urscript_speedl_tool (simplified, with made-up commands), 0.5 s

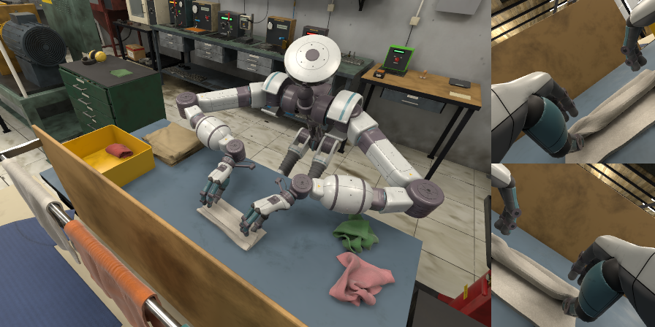R -99 780 744, -28 83 -48, -42 -55 -72, 36, tips 21 30 153, 30 86 155, 6 87 154. L 57 781 612, -45 83 -32, 67 55 49, 35, tips 21 -30 153, 30 -86 155, 6 -86 155. Base. Camera 825, 3 61 79, 100 -5 0

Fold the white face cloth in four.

right: speedl(in_tool([0.003, -0.010, 0.001, 0.61, -0.01, 0.00]), a=5)
right: rq_move(178)
right: set_thumb([0.000, 0.000, 0.000])
right: set_index([0.000, 0.000, 0.000])
right: set_middle([0.000, 0.000, 0.000])
left: speedl(in_tool([0.001, 0.012, 0.006, -0.62, 0.00, 0.00]), a=5)
left: rq_move(179)
left: set_thumb([0.000, 0.000, 0.000])
left: set_index([0.000, 0.000, 0.000])
left: set_middle([0.000, 0.000, 0.000])
set_base([0.000, 0.000, 0.000])
